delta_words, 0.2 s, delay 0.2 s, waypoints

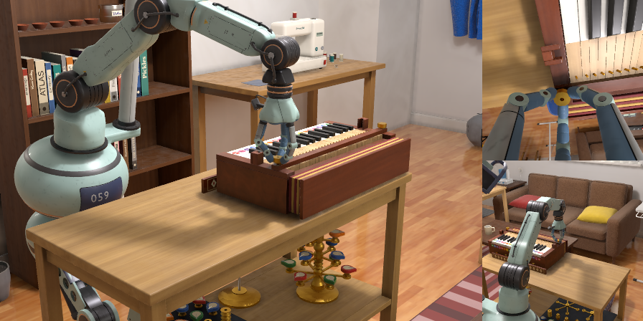R 88 461 1499, 0 100 1, 99 0 13, 20, tips 0 -19 146, 16 7 146, -14 9 146. Base. Camera 602, 0 30 95, 100 1 0

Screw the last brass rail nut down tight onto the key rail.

R left 1 down 1 near 3 cw 55 close 14t500515493i483490490m513487491 B500500500
